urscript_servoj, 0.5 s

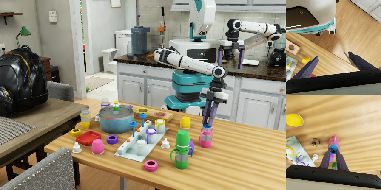R joints 101 14 -109 60 -87 87 -71, 612 -166 131, 11 -23 -97, 90 44 0, 23. L joints 127 40 -84 122 -49 98 -92, 276 129 316, 0 0 -100, 0 100 0, 128. Torso joints 400. Base. Camera 1735 -760 715, -92 22 -33, 23 97 0
servoj([1.7622, 0.2358, -1.8944, 1.0389, -1.5192, 1.5120, -1.2455]) # right
rq_move(210) # right
servoj([2.2195, 0.6901, -1.4621, 2.1364, -0.8594, 1.7162, -1.6119]) # left
rq_move(0) # left
set_torso([0.400])
set_base([0.000, 0.000, 0.0000])

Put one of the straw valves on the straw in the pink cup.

servoj([1.7716, 0.2364, -1.8902, 1.0390, -1.5154, 1.5219, -1.2482]) # right
rq_move(180) # right
